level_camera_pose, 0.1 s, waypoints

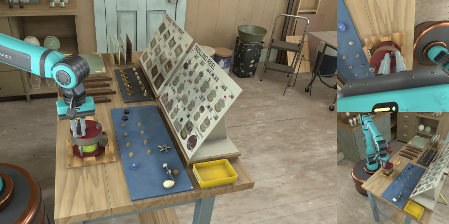R -264 630 820, 0 100 0, -93 0 -36, 16. Camera 742, 3 54 84, 100 -6 0
R434658455500600500407500464016

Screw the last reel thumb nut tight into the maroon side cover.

R434658455500600500402500521000
